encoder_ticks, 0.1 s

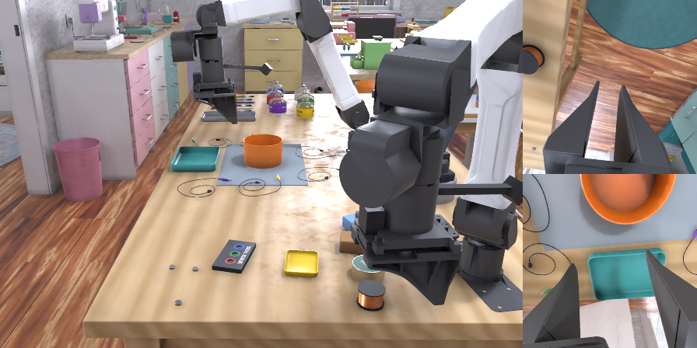R joints 0 27 72 83 89 2, 397 -296 118, -4 2 -100, 4 100 2, 75. L joints -39 3 105 73 90 -42, 236 479 108, 0 -1 -100, 5 100 -1, 23. Camera 503 937 449, -13 -92 -37, -99 14 -1
2047,2352,2873,2991,3060,2074,75,1604,2078,3240,2878,3067,1570,23

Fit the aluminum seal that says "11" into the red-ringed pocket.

2047,2352,2873,2991,3060,2074,75,1698,2092,3236,2859,3064,1655,23
